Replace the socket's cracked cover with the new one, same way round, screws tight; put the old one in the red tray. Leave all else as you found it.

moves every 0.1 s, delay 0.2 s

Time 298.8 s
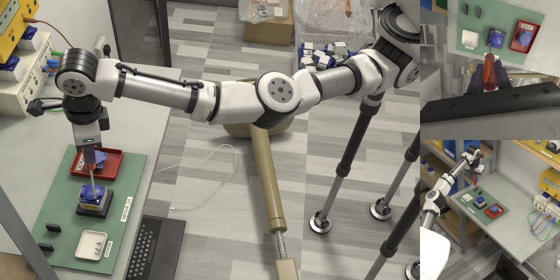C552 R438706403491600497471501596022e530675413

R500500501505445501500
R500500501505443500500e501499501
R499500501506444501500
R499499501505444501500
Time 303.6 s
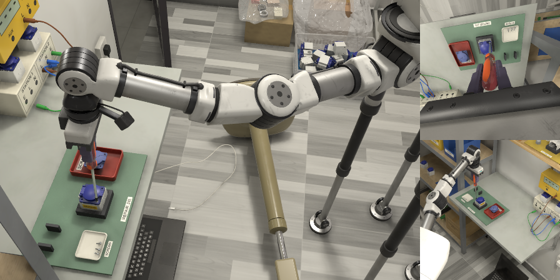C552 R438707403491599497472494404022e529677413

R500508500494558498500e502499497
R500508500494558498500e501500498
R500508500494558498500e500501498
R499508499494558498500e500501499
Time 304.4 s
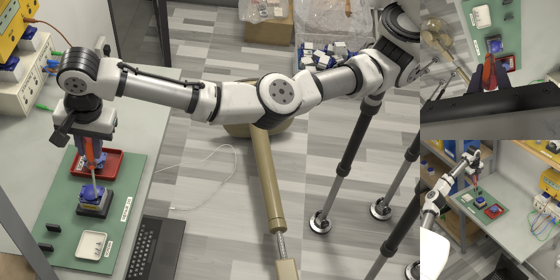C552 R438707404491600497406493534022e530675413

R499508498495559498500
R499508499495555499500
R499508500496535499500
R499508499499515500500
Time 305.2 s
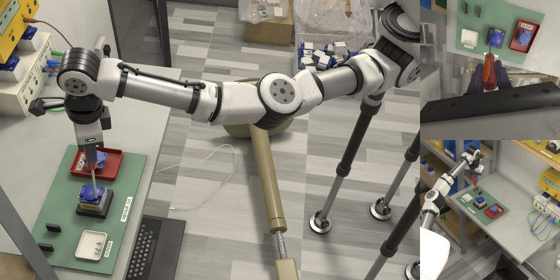C552 R439707403491600497471500596022e530675412

R499500500
R499497500
R500495500501497500500
R500495501502478500500
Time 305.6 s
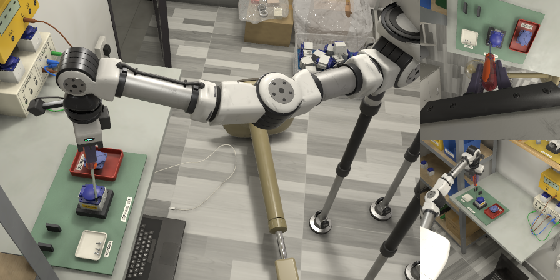C552 R438707403492600497471501596022e530675412

R500497501504457500500
R499500501505446501500e500498500
R500500500505443501500
R500499500505443501500
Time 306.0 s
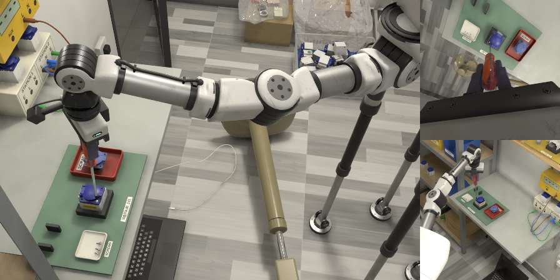C552 R438705404492600497436497577022e529674414

R499499501506443501500
R499501501506443501500
R499501500506443501500
R500500499505444501500e499499500
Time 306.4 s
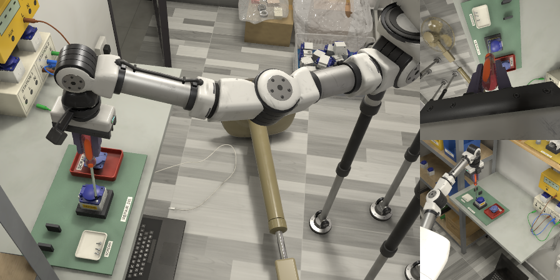C552 R438705404491600497401492506022e529674414

R500499499505443500500
R500499499506443501500
R499500500506443501500
R500501499506443501500
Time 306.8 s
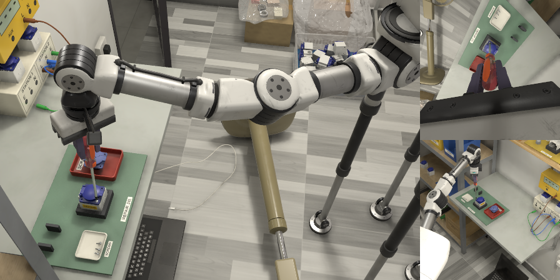C552 R438705404491600497435492425022e528675415

R500500499506443500500
R500500499505443501500e499500500
R500499500505443501500
R501499499506444501500
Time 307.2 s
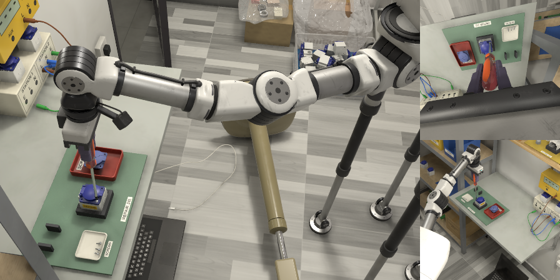C552 R438705403491600497510498401022e528676415

R501500499506444501500
R501500499506443501500e500500498
R501500500506443501500
R501500499506443501500
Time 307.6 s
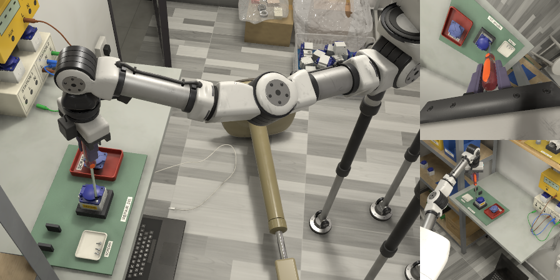C552 R438705403491600497572504431022e528676415

R501500500506443501500
R501500500506443500500
R501500500505447500500
R501500500503466500500
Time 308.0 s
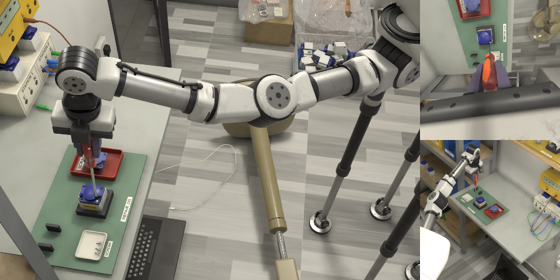C552 R438705403491600497599509505022e528677414

R500500500501486501500
hold
hold
hold
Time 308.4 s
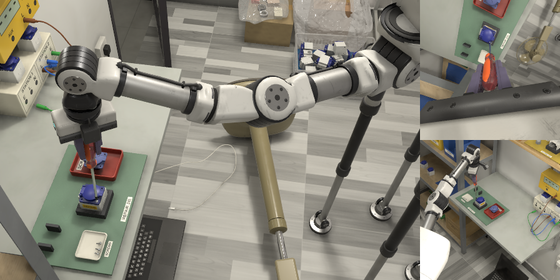C552 R438705403491600497589509545022e528679415

R499500500
R499500499
R500501499
R500504500
R500507500
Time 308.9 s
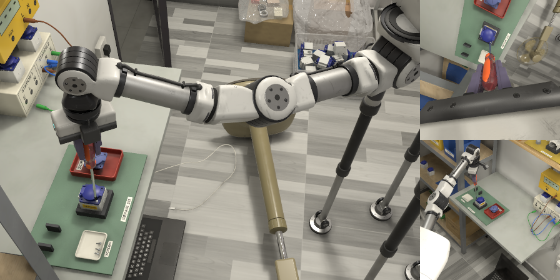C552 R438705403491600497589509545022e528678415

R499508500e501503497
R499510499500503500500e500502496
R498510499498522499500e501501498
R497510499496543499500
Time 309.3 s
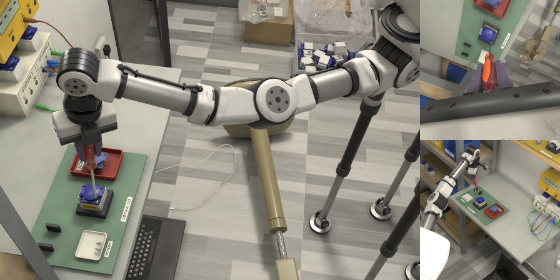C552 R438706403491600497589510544022e528679414

R497510500495555498500
R497510500494557498500
R497510500494557498500
R498510500495557498500
